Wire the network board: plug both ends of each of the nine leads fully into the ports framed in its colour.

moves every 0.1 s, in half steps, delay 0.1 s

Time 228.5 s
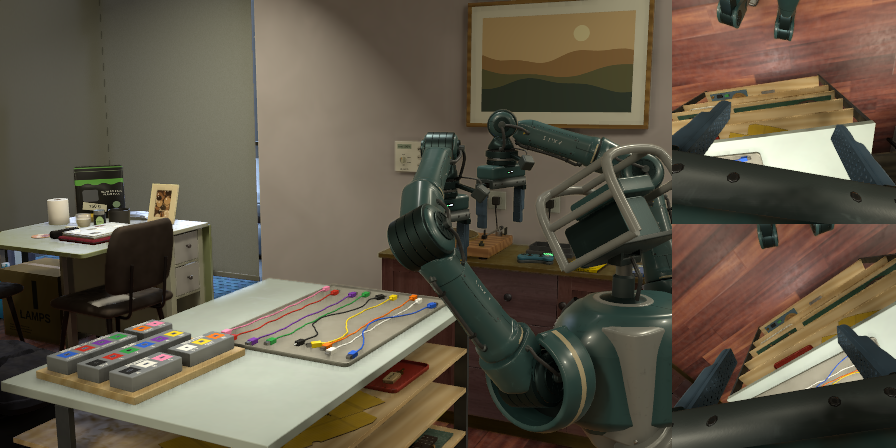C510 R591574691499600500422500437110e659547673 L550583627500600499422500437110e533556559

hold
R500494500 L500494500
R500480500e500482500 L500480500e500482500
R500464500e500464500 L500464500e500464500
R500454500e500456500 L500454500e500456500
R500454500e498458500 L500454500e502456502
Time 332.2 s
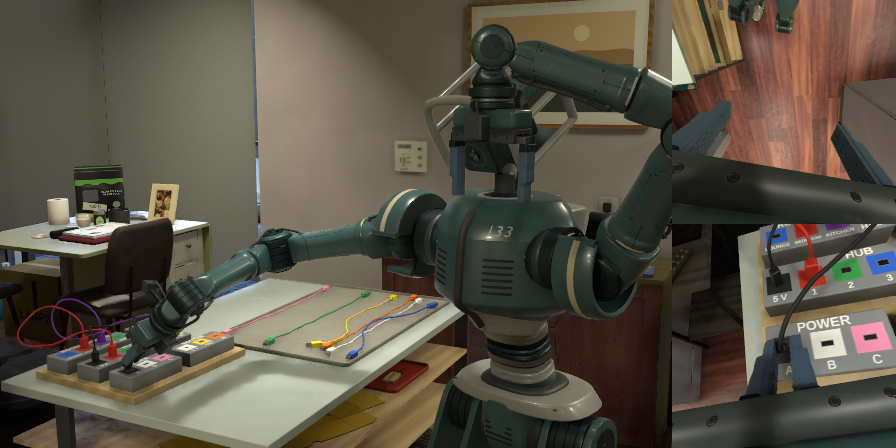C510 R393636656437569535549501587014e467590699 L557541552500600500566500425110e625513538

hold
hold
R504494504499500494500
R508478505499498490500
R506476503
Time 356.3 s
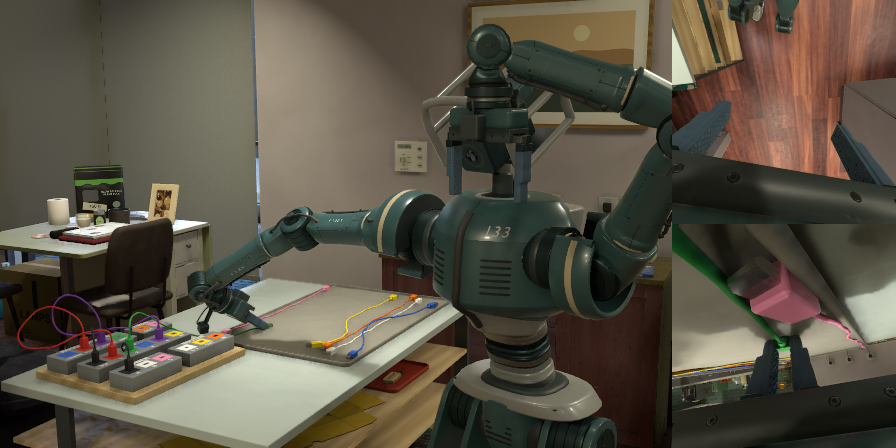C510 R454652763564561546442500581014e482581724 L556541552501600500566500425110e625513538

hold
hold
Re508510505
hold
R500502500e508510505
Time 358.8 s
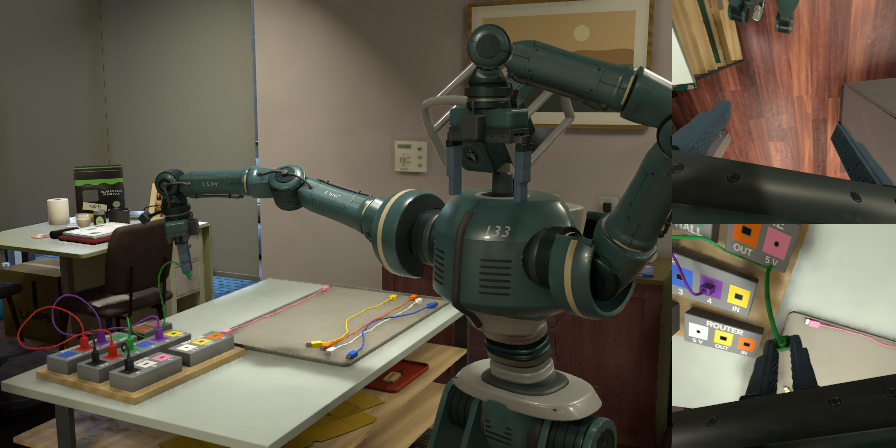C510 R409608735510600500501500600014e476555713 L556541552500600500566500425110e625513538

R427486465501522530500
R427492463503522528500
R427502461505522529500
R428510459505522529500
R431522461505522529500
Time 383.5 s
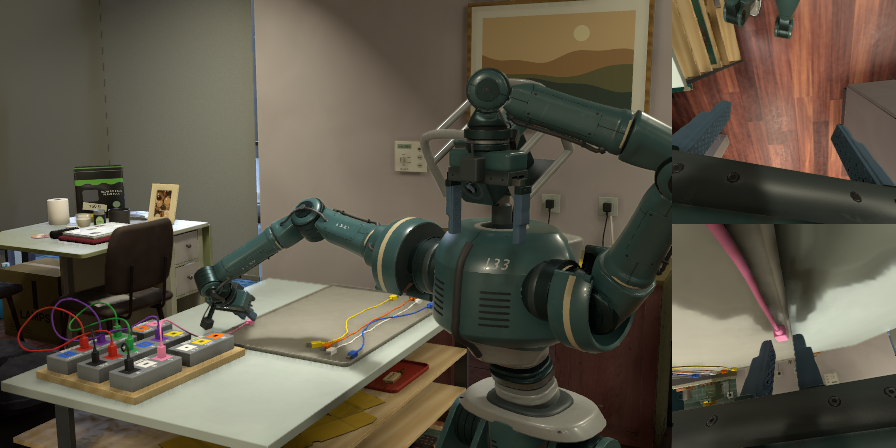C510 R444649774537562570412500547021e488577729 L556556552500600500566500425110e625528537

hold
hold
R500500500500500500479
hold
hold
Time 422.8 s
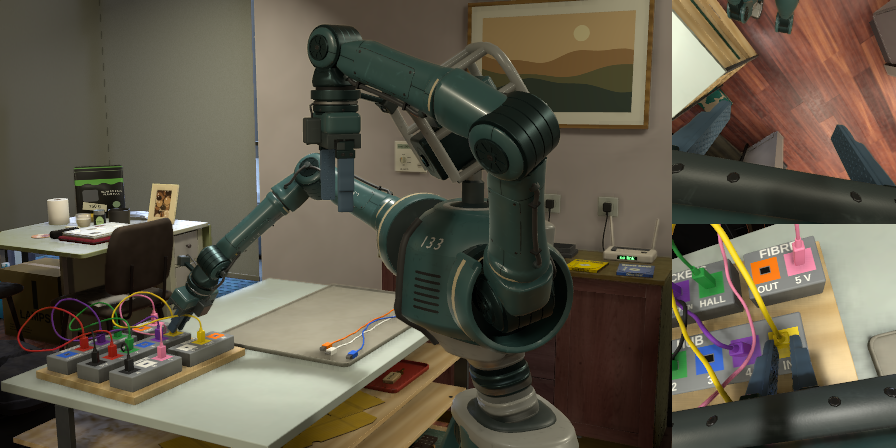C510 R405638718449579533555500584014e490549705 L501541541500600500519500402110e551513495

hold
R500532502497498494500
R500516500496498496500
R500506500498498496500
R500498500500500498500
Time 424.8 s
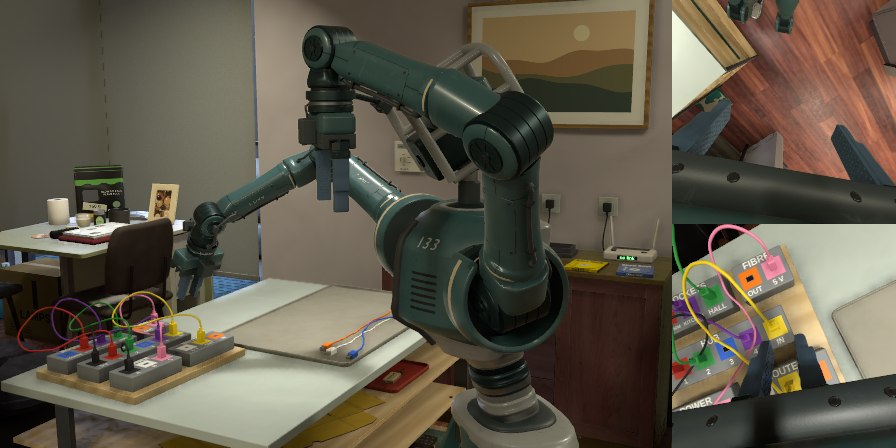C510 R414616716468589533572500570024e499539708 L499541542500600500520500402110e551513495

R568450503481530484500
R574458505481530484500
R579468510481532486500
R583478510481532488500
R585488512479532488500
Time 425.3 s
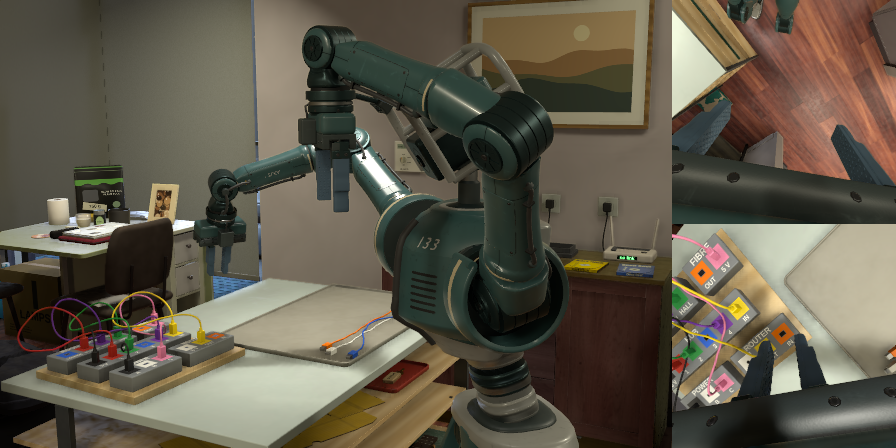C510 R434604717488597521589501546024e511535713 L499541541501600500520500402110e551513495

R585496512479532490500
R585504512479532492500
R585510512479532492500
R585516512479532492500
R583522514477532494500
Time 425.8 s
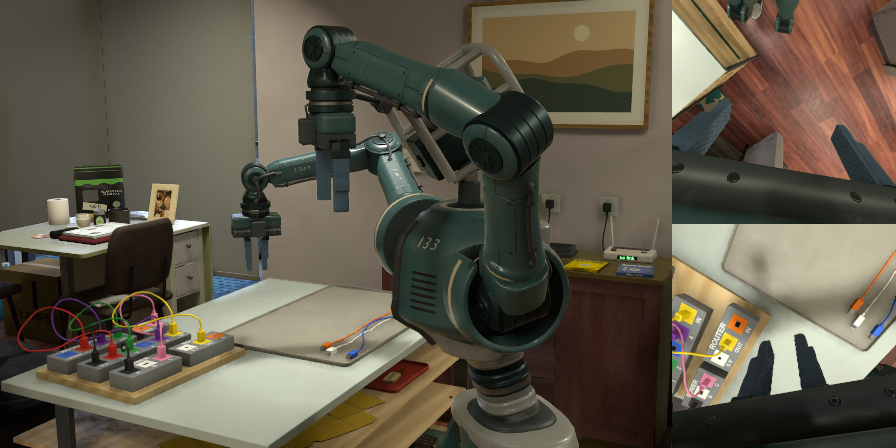C510 R457604719499600503598501519024e530538721 L499541542501600500520500402110e551513495

R581528514476532496500
R579532514478530498500
R577538512478530500500
R573544511476530500500
R567550511478530502500
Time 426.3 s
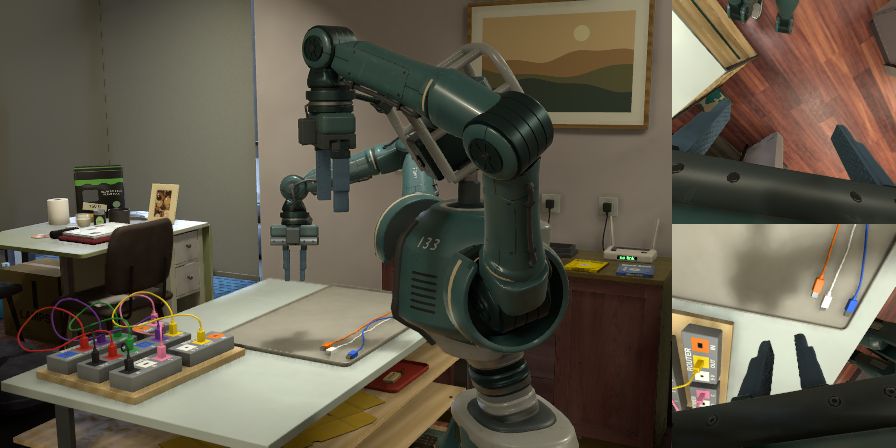C510 R479613722497598481599501490024e549537721 L499541541501600500520500402110e551513495

R561558510478532504500
R556564505478530504500
R546570504479530506500
R534572501481528506500
R522566500483524506500e517536512
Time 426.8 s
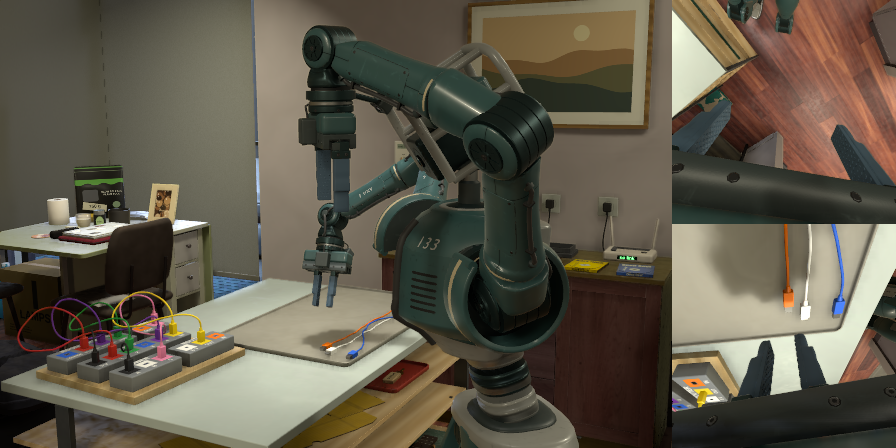C510 R493630724484591463592501461024e561540721 L499541542500600500520500402110e551513495

R512552499487520505500e511534511
R504538498489514505500
R500524498494508503500
R500512498
hold
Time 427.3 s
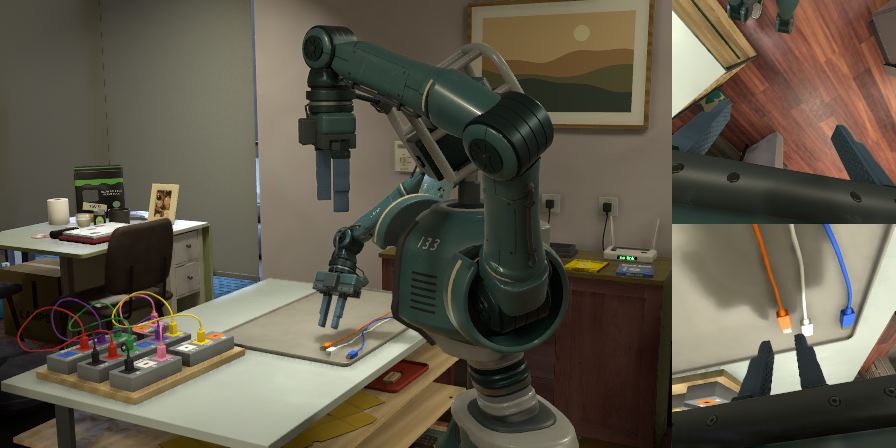C510 R495642724474586457586500449024e564548723 L499541542500600500520500402110e551513495

hold
hold
Re506508501
Re520524502
Re528536503
Re528540503
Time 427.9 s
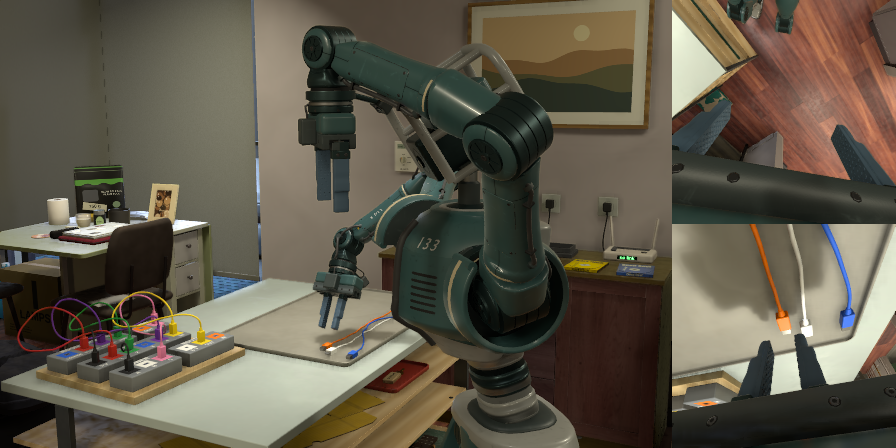C510 R496642723475587457586500449024e566550723 L499541541500600500520500402110e551513495

Re530544501
Re526546501
R500500500e526548499
Re524552498
Re522552496
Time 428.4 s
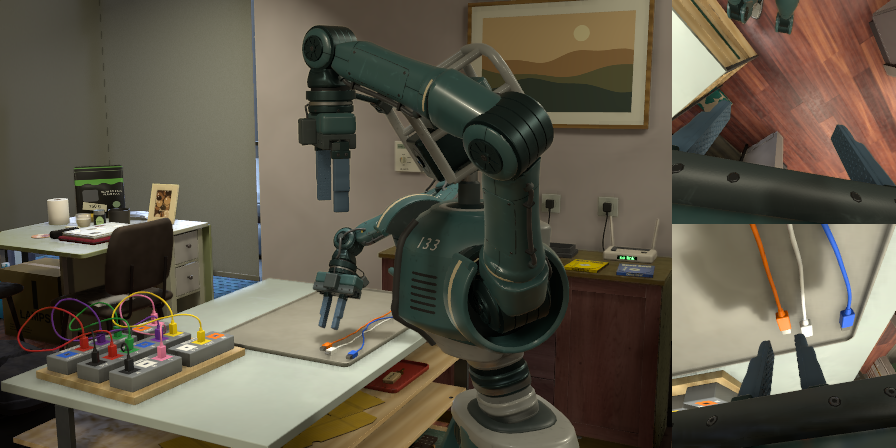C510 R495642724474586457586500449024e573562723 L499541542500600500520500402110e551513495

Re518554496
R500500500e517558494 Le498500500
Re513556493
Re507542495
hold
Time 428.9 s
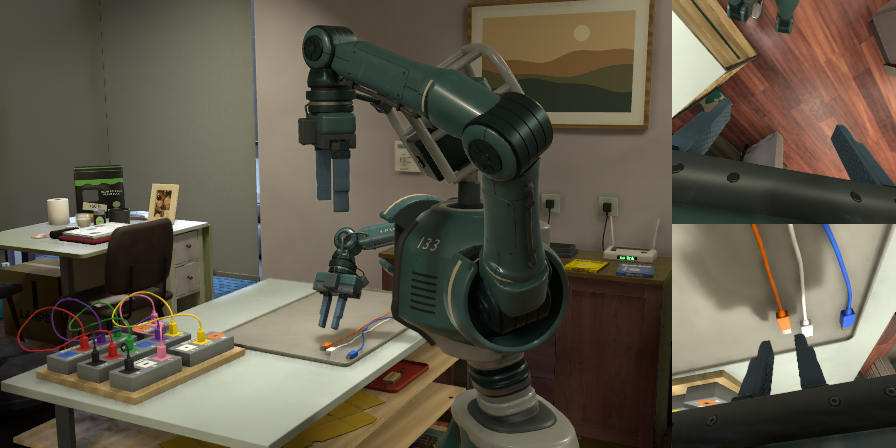C510 R496642724474586457586500449024e578578722 L499541542500600500520500402110e551513495

hold
hold
hold
R498506496491500505500
R499512492483502510500
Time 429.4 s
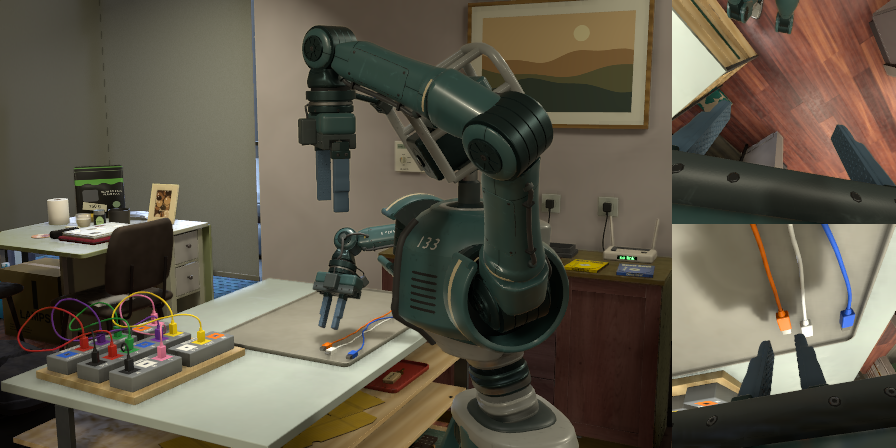C510 R495642723474586456586500449024e579580721 L499541542500600500520500402110e551513495

R499516494477502514500
R499518494474500516500
R497522494474500516500
R498522496475502514500
R498518496479502512500
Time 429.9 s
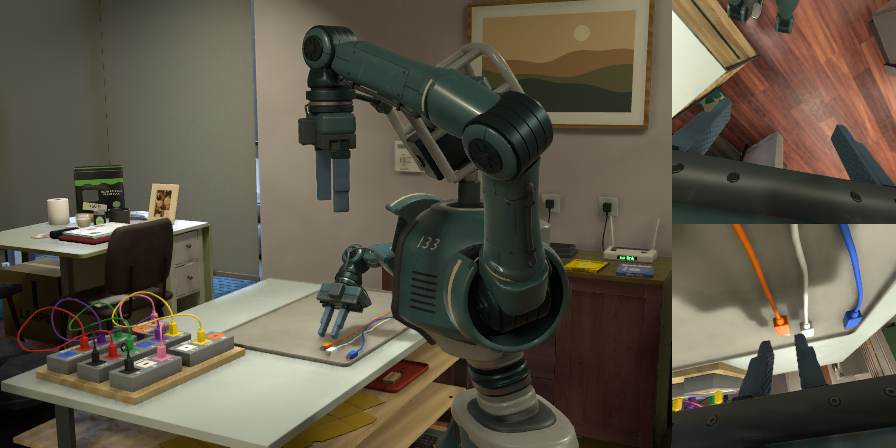C510 R495647722463570439586500448024e579588720 L499541542500600500520500402110e551513495

R498514498485500511500
R498514498491500505500e496524496
R498514498
R500510498
hold
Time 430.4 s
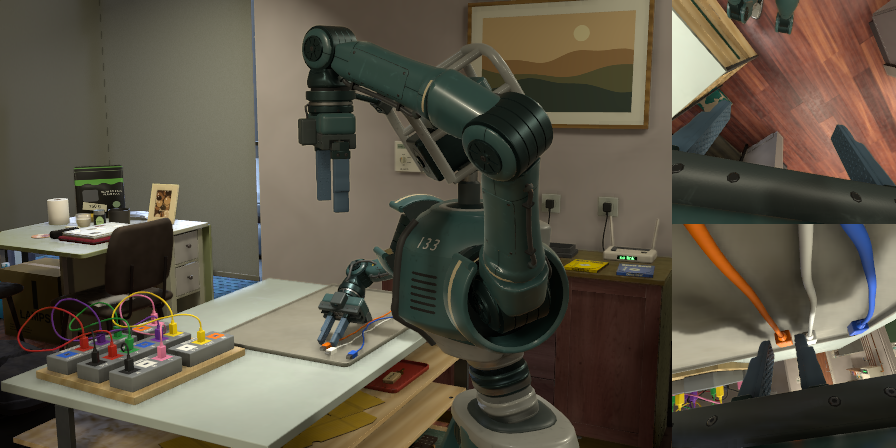C510 R494651721459561432585500448024e578595719 L499541542500600500520500402110e551513495

hold
hold
R500500500500500500476
hold
hold
hold
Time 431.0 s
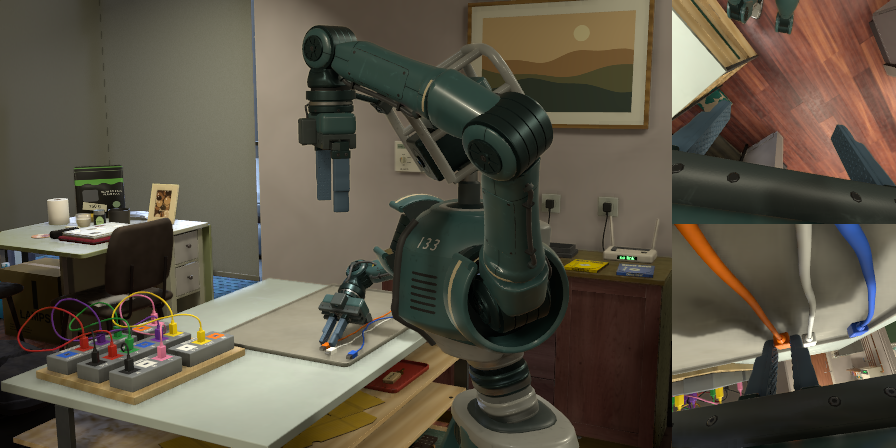C510 R495651721459561433585500448015e578595719 L499541542500600500520500402110e551513495

hold
hold
R496474496506494497500
R491448491513486493500
R487440487519478490500e482458518
R485444487521474490500e474462520
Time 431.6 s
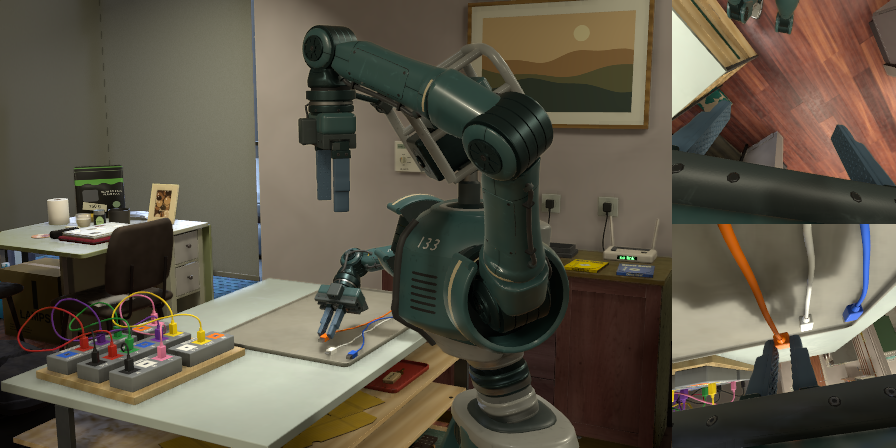C510 R493644720466567434589500454014e577590721 L499541542500600500520500402110e551513495

R483444488523474490500e472460519
R481444488525474490500e466464519
R477446488527472493500e460472518
R473448487527472495500
R469450489527472495500
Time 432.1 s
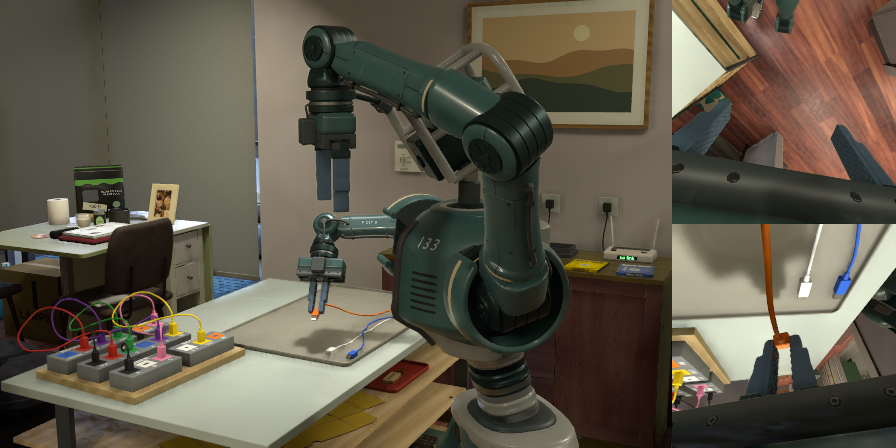C510 R488629716488584447597500478014e569580726 L499541542500600500520500402110e551513495

R467450491526474497500
R463454488526474499500
R461456488526474499500
R457460490526472501500
R453464491526472503500
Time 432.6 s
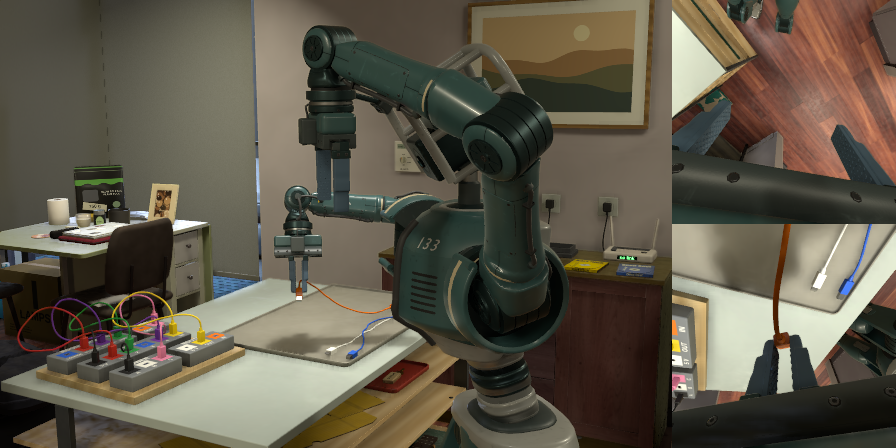C510 R478616714501595468600500503014e554575730 L499541542500600500520500402110e551513495

R451468491528472505500
R449470491528474505500
R446476493525474507500
R444482493525474508500
R440488494525472510500
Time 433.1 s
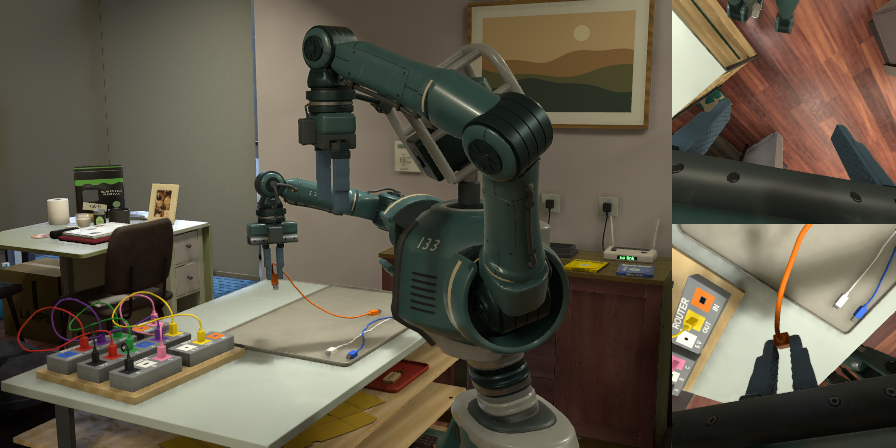C510 R464608712502600494596500528014e535573731 L499541542500600500520500402110e551513495

R440494494525472510500
R442504494525474512500
R442510496525474514500
R444518497523472514500
R446526497523472516500
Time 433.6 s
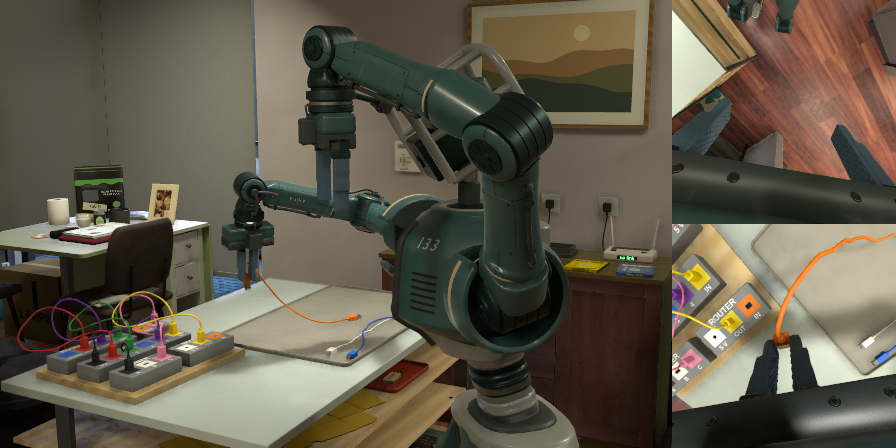C510 R448608711490598517586500552014e522573728 L499541542500600500520500402110e551513495

R452534499522474518500
R456542502520474518500
R462546502518472518500
R467550505518472520500
R473552505518474522500
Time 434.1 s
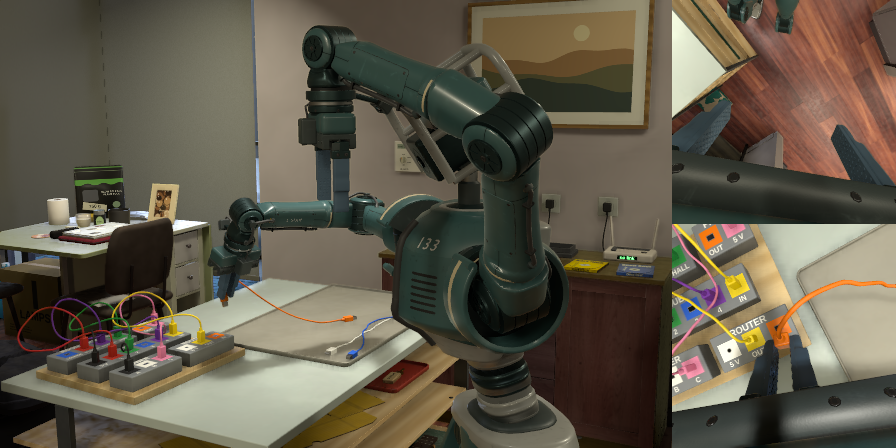C510 R435619711469590530570500572014e519574728 L499541542500600500520500402110e551513495

R480554504516474522500
R485546505512478517500
R490534503507486513500
R496518502503494506500
hold
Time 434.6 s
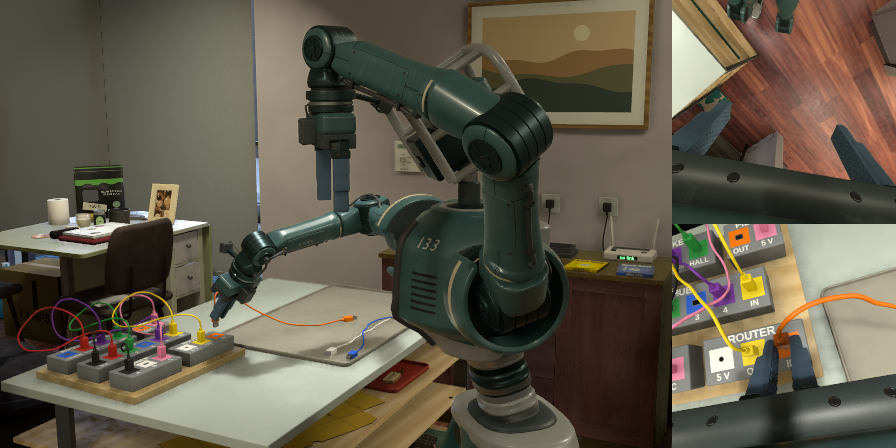C510 R431631712449580533555500584014e524575729 L499541542500600500520500402110e551513495

hold
hold
R498510502
R498520502
R498520502
R500516500
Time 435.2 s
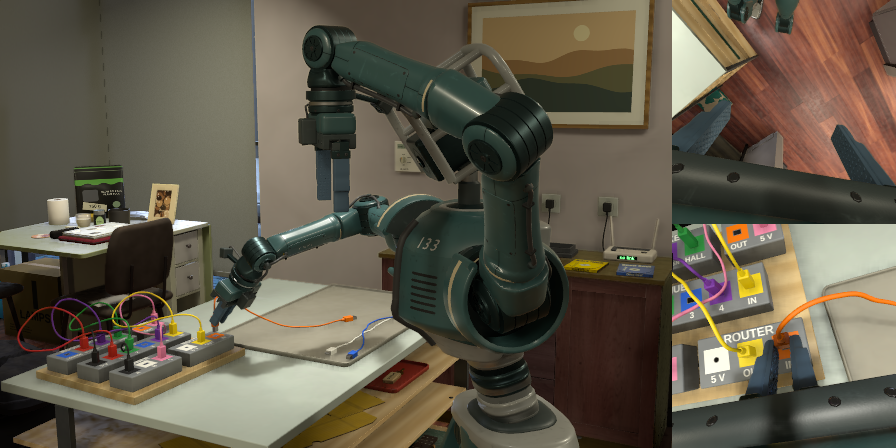C510 R430633712449579533555500584014e524575729 L499541542500600500520500402110e551513495

R502516500
R500518500
R500524500498498498500
R500532500496500496500
R500538502497500494500
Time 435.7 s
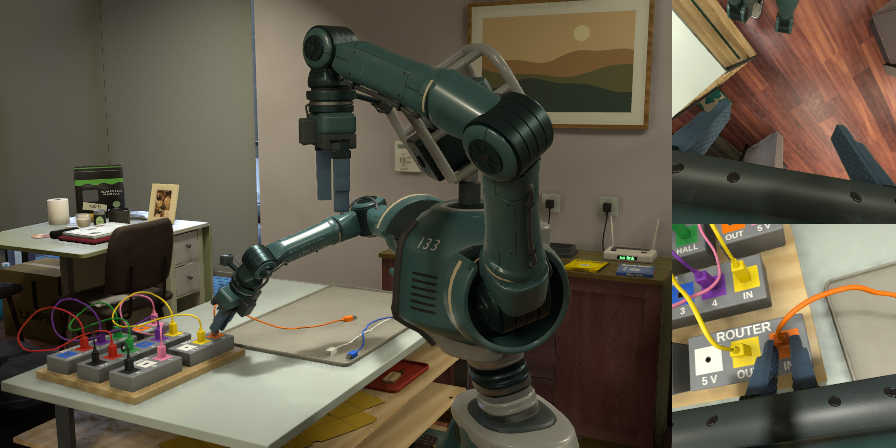C510 R430638712449580533554500584014e523575729 L499541541500600500520500402110e551513495

R500542502
R500542502497500494500
hold
hold
R500526502497500492500
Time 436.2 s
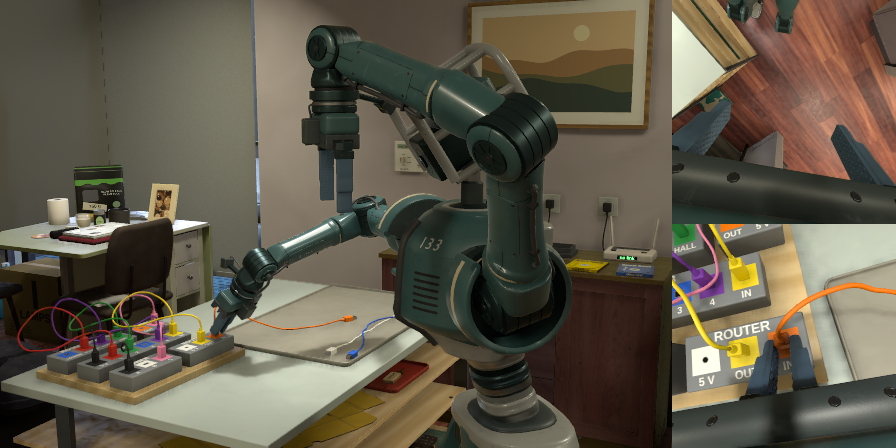C510 R430639712448579534555500584014e522576728 L500541541500600500520500402110e551513495

R500512502499500494500
R500504500498498496500
R500498500500500498500
R500496500500500500500
hold
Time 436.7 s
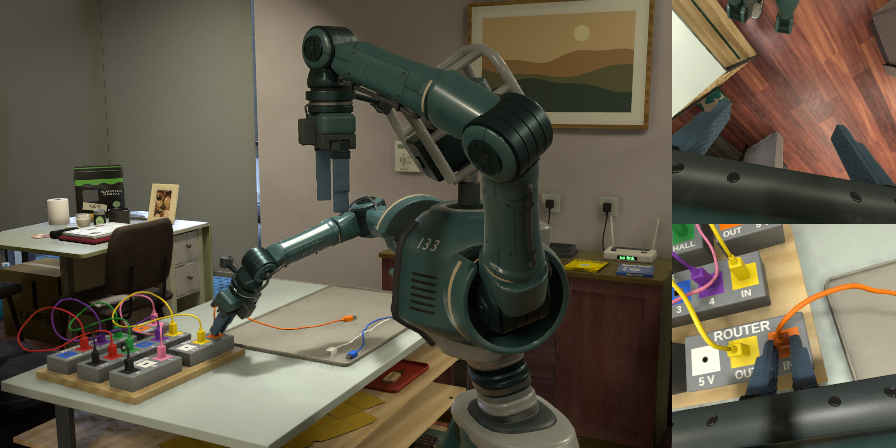C510 R430639712449580533555500584014e522576728 L499541542500600500520500402110e551514495

hold
R500496500500500500510
hold
hold
hold
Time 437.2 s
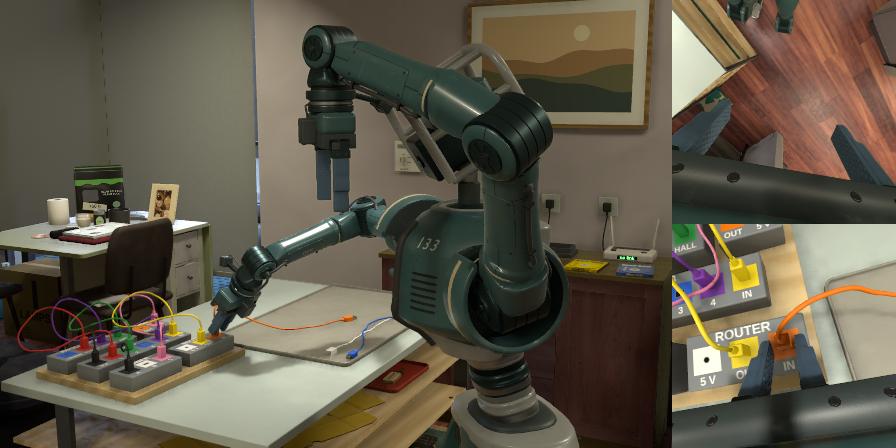C510 R430638712449580533554500584024e523576729 L499541542500600500519500402110e551513495

R502498500
R506476499500498498500
R512448497498494496500
R524424500493486487500
R531412507488478479500
R540414518488474475500
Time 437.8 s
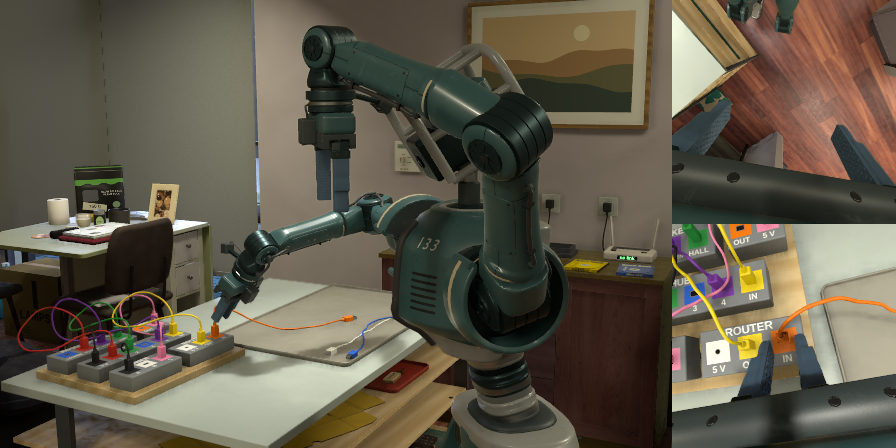C510 R433628712451583528550500587024e527573730 L499541542500600500520500402110e551513495

R550420527488474475500
R559432538491474473500
R564444548493474473500
R567458559493474473500e528502503
R568472565495472471500
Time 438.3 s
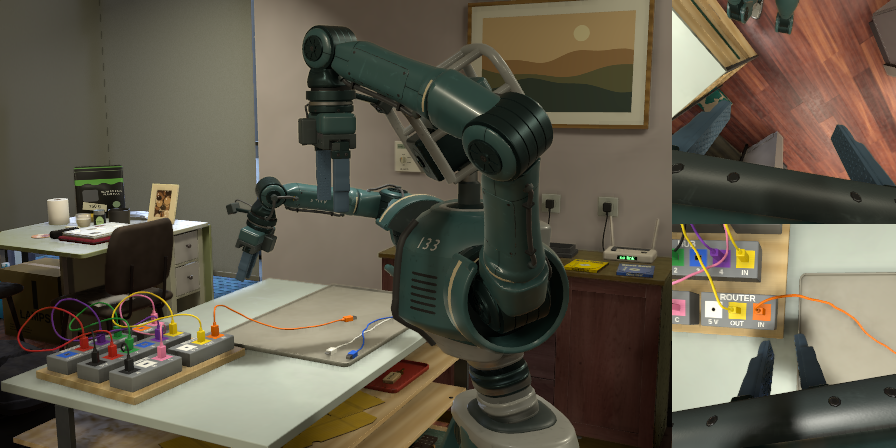C510 R448608720468594509527500596024e537571731 L499541541500600500520500402110e551513495

R570484567497472472500
R572494569497474472500
R571502571499474472500
R569510571501474472500
R567518571503474472500
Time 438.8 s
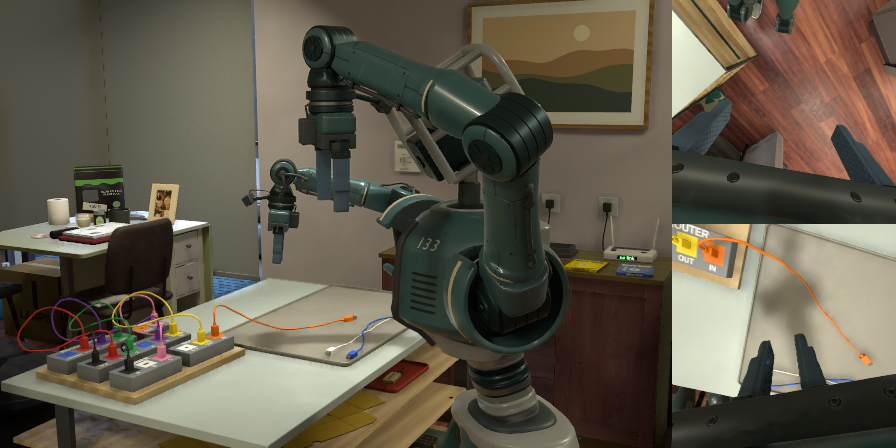C510 R468604739492600500502500600024e543570731 L499541542500600500520500402110e551513495

R567526571503474472500e514476497
R566532569505474472500e510468497
R562538566507472473500e508478497
R558546564508472475500e506490499
R556554562508474475500
